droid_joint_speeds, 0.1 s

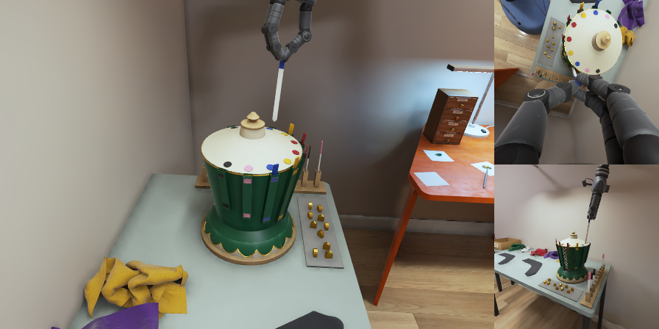R joints 126 31 -115 94 -68 39 103, 802 -107 440, -4 27 -96, 61 77 19, 0, tips 0 -6 176, 15 8 178, -15 6 177. Torso joints 719. Base. Camera 371 604 619, 51 -69 -52, -79 -61 3

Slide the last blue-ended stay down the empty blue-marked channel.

[-0.08, 0.03, 0.02, 0.03, 0.05, -0.05, 0.05, 1.00, 0.000, 0.000, 0.000, 0.000, 0.000, 0.000, 0.000, 0.000, 0.000, 0.000, 0.000, 0.000, 0.00]
